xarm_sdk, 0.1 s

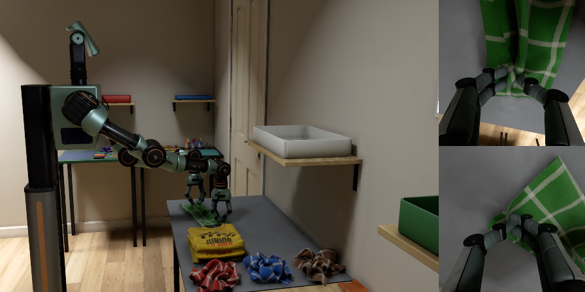R 635 -102 781, 3 5 -100, -87 50 0, 0, tips 0 -6 145, 12 3 146, -12 5 147. L 561 132 787, 0 -10 -99, -98 -20 2, 13, tips 0 15 145, 12 -15 146, -12 -15 146. Base. Camera 209 -1703 1413, 25 95 -18, 97 -25 1
right.set_servo_cartesian([634.7, -101.7, 780.8, -179.7, 3.2, -119.8])
right.set_gripper_position(0)
right.move_thumb(0.0, -5.7, 145.0)
right.move_index(11.5, 3.2, 145.9)
right.move_middle(-11.5, 4.6, 147.0)
left.set_servo_cartesian([561.1, 132.1, 786.7, 178.8, -5.9, -78.1])
left.set_gripper_position(90)
left.move_thumb(0.0, 15.4, 145.0)
left.move_index(11.5, -15.1, 146.3)
left.move_middle(-11.5, -15.0, 146.3)
base.move(0.0, 0.0, 0.0)

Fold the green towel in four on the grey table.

right.set_servo_cartesian([634.8, -101.5, 780.7, -179.7, 3.2, -119.8])
right.move_thumb(0.0, 18.7, 130.2)
right.move_index(11.5, -15.2, 135.5)
right.move_middle(-11.5, -16.9, 135.4)
left.set_servo_cartesian([561.2, 132.2, 786.6, 178.8, -5.9, -78.1])
left.set_gripper_position(41)
left.move_thumb(0.0, 11.4, 145.0)
left.move_index(11.5, -11.1, 146.3)
left.move_middle(-11.5, -11.0, 146.3)
base.move(0.0, -0.1, 0.0)
